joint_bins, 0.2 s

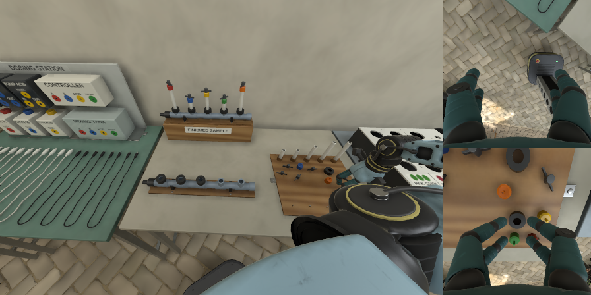R joints 58 134 -98 111 -78 54 -88, 129 -597 871, 0 0 -100, -52 -86 0, 30, tips 18 -23 131, 19 23 131, -19 23 131, -19 -24 131. L joints 118 95 -95 126 -77 110 -56, 327 375 1068, 0 0 -100, 0 -100 0, 112, tips 19 66 131, 19 -66 131, -19 -66 131, -19 66 131. Torso joints 690. Base. Head -29 47. Camera 120 -40 1390, 60 -34 -73, -49 -87 0

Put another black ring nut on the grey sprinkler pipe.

128 122 121 126 125 121 130 69 128 128 128 128 128 128 128 128 128 128 128 128 128 128 128 128 128 128 128 255 128 128 128 128 128 128 128 128 128 128 128 128 128 128 128 128 128 128
